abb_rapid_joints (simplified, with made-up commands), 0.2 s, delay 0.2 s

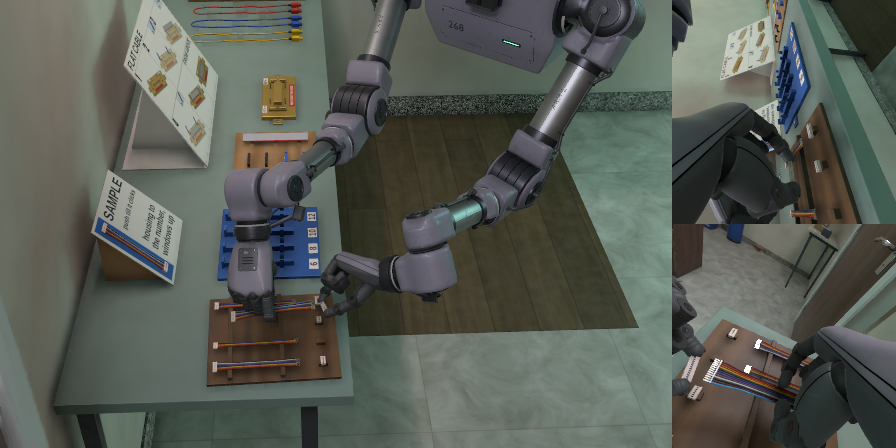R joints 48 -14 50 10 -69 -22, 684 -56 54, -11 9 -99, 85 53 -5, 6, tips 15 31 109, 22 58 110, 5 45 62, -12 43 56, -28 40 51. L joints 29 -9 79 51 -84 -122, 613 15 61, 62 -42 -67, 46 88 -13, 10, tips 14 -30 124, 22 -65 125, 5 -45 63, -12 -42 56, -28 -39 51. Torso joints 437. Base. Camera 1513 700 1146, -63 -46 -62, -60 80 1
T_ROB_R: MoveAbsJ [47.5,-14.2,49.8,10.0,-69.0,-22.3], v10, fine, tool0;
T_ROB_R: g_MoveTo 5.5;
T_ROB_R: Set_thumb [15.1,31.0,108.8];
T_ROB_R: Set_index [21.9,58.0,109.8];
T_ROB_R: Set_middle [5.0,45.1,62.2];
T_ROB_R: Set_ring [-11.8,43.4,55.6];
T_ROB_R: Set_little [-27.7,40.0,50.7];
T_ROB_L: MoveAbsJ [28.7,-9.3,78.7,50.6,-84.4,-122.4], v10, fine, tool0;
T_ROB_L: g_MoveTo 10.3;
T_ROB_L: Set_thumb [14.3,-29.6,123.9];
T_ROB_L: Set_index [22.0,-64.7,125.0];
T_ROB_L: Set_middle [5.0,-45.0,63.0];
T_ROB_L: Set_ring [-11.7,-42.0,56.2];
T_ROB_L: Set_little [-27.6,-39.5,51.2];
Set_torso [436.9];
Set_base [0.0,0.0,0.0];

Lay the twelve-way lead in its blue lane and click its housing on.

T_ROB_R: MoveAbsJ [47.8,-14.2,49.3,10.1,-68.6,-22.3], v400, fine, tool0;
T_ROB_R: g_MoveTo 0.0;
T_ROB_R: Set_thumb [16.5,39.6,105.2];
T_ROB_R: Set_index [20.9,51.2,106.4];
T_ROB_R: Set_middle [5.0,45.2,62.2];
T_ROB_R: Set_ring [-11.6,43.5,55.6];
T_ROB_R: Set_little [-27.3,39.3,51.2];
T_ROB_L: MoveAbsJ [28.9,-9.2,78.5,50.7,-84.3,-122.5], v400, fine, tool0;
T_ROB_L: g_MoveTo 0.0;
T_ROB_L: Set_thumb [17.0,-41.5,120.9];
T_ROB_L: Set_index [21.1,-53.6,121.6];
T_ROB_L: Set_middle [5.0,-45.0,62.9];
T_ROB_L: Set_ring [-11.6,-42.1,56.1];
T_ROB_L: Set_little [-27.4,-39.5,51.1];
Set_base [-78.1,-63.7,-1.0];
